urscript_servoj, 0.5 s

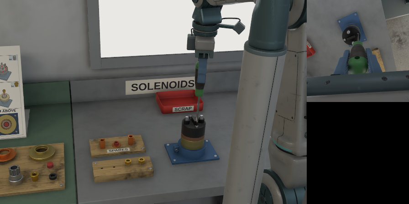R joints -13 5 4 103 0 72 115, 459 118 279, 0 0 -100, -99 15 0, 31. Torso joints 496. Base. Camera -546 326 730, 88 -7 -47, -6 -100 3
servoj([-0.2209, 0.0870, 0.0703, 1.7908, -0.0056, 1.2629, 2.0090])
rq_move(182)
set_torso([0.496])
set_base([0.000, 0.000, 0.0000])

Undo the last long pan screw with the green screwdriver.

servoj([-0.1753, 0.0885, 0.1208, 1.7948, -0.0109, 1.2577, 1.0108])
rq_move(205)
set_base([0.000, 0.000, 0.0004])
